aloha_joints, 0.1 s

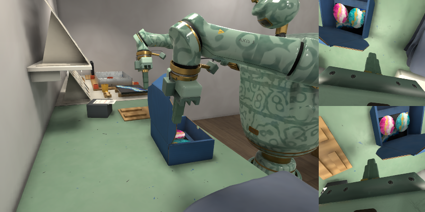R joints 121 38 -105 76 147 -98 65, 597 -209 204, 0 26 -97, 0 97 26, 0. L joints 109 37 -84 75 140 -111 77, 602 201 204, 0 -26 -97, -2 97 -26, 0. Torso joints 240. Base. Camera 783 661 391, -26 -92 -30, -96 27 2
[1.897, 0.645, -1.470, 1.303, 2.448, -1.942, 1.337, 0.00, 2.112, 0.660, -1.833, 1.326, 2.574, -1.714, 1.143, 0.00, 0.240, 0.000, 0.000, 0.000]

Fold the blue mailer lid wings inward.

[1.898, 0.648, -1.470, 1.312, 2.449, -1.940, 1.342, 0.00, 2.111, 0.657, -1.832, 1.324, 2.574, -1.713, 1.144, 0.00, 0.240, 0.000, 0.000, 0.000]
